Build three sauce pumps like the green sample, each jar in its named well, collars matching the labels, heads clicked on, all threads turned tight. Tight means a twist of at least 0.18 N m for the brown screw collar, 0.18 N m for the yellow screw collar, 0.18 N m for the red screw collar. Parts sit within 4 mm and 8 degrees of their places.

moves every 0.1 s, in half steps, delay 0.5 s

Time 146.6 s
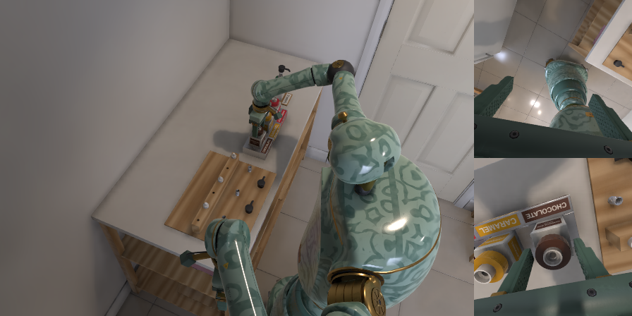C551 R528795531500600500465500406059e593710522 L498724340500600499515501599110e522675273

hold
R501498498500500500481
hold
hold
hold
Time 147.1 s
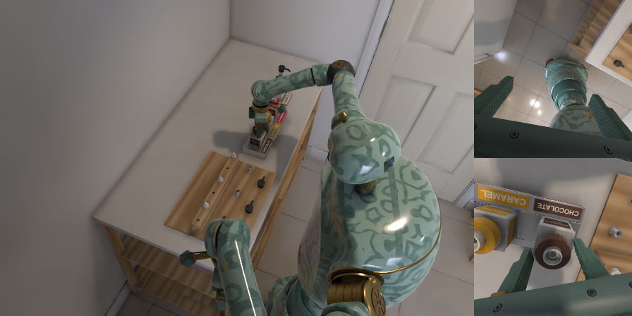C551 R528795532500600500505500400059e593710522 L498724340500600499515501599110e522675273

R500500500500508500494
R500500500500546500500
R501500498500586500500
R501500498498608499500
R500500500497612500500
R500500500498614499500
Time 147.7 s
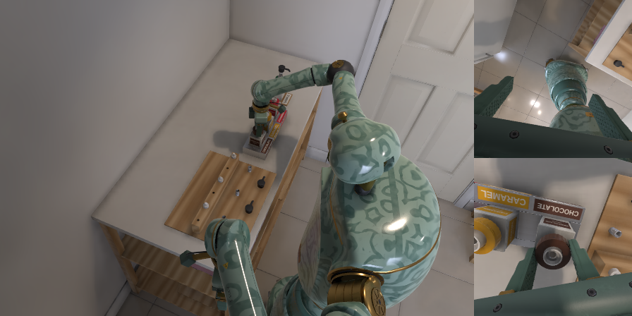C551 R528795532500600500505500400046e593710522 L498724340500600499515501599110e522675273

R501500498500614500500
R501500498500614500500
R500500500500614500500
R500500500498614499500
R500500500498614499500
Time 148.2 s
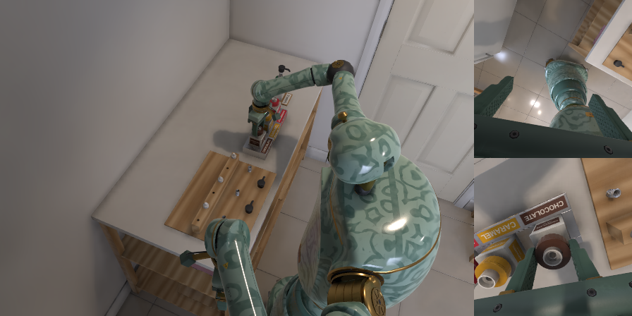C551 R528795532500600500438500421046e593710522 L498724340500600499515501599110e522675273

R500500500500614500500
R501500498500614500500
R501500498499614502500
R502500501497614500500
R500500500498614499500
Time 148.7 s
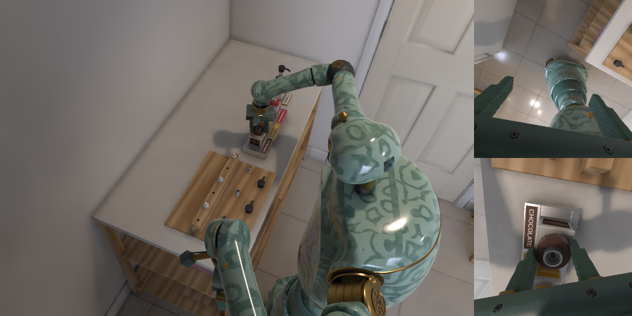C551 R528796532500600500401500512046e593710522 L498724340500600499515501599110e522675273

R500500500498614499500
R501500498500614500500
R501500498500614500500
R501500498498612499500
R502500501498614499500
